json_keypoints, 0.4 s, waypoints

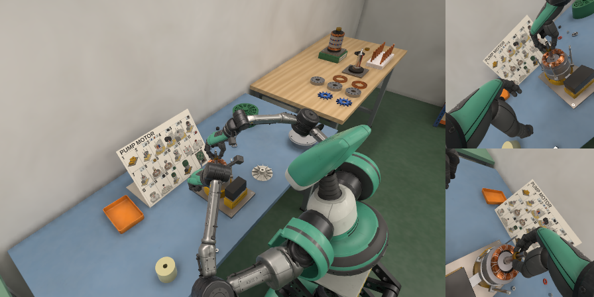R 594 48 221, 1 0 -100, 86 50 1, 15, tips 14 31 124, 24 60 125, 6 62 125, -10 43 56, -22 42 51. L 467 242 260, -1 -1 -100, -99 17 1, 75, tips 15 -2 124, 23 -92 125, 6 -91 125, -10 -41 66, -21 -39 59. Base. Camera -33 683 1056, 51 -55 -66, -75 -66 -3
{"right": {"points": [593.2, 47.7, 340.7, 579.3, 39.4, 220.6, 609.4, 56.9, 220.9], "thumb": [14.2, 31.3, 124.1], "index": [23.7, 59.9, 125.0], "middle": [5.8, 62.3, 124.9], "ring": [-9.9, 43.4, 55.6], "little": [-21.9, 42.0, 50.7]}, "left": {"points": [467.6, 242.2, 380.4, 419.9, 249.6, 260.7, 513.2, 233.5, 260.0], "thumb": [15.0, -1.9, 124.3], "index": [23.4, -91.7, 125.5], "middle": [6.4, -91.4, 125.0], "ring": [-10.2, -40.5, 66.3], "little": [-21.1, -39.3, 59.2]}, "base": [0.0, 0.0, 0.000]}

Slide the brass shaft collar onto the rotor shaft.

{"right": {"points": [593.6, 47.9, 329.4, 585.9, 43.2, 209.3, 603.7, 53.5, 209.6], "thumb": [15.8, 46.5, 119.3], "index": [22.3, 52.7, 122.7], "middle": [5.6, 54.3, 121.3], "ring": [-10.2, 42.8, 55.8], "little": [-21.1, 41.2, 51.4]}, "left": {"points": [467.7, 242.2, 380.3, 419.9, 249.6, 260.7, 513.4, 233.5, 260.0], "thumb": [15.2, -1.2, 124.2], "index": [23.4, -92.2, 125.2], "middle": [6.5, -91.7, 125.3], "ring": [-10.3, -40.7, 65.6], "little": [-20.8, -39.3, 59.2]}, "base": [-0.1, 0.0, 0.000]}
